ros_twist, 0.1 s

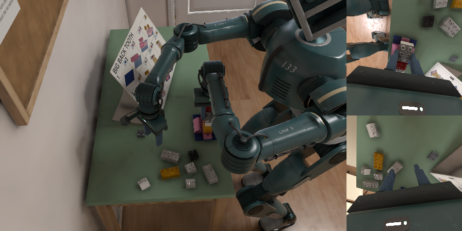R 537 22 828, 0 0 -100, 46 -89 0, 51. L 329 -11 840, 0 0 -100, 98 -19 0, 30. Base. Camera 590 683 1694, -12 -64 -76, -97 22 -3

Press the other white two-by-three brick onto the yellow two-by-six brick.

right_twist: {linear: {x: 0.000, y: 0.000, z: 0.000}, angular: {x: 0.00, y: 0.00, z: 0.00}}
right_gripper: {position: 0.051}
left_twist: {linear: {x: -0.002, y: -0.001, z: -0.007}, angular: {x: 0.00, y: 0.00, z: 0.00}}
left_gripper: {position: 0.019}
cmd_vel: {linear: {x: 0.000, y: 0.000}, angular: {z: 0.00}}
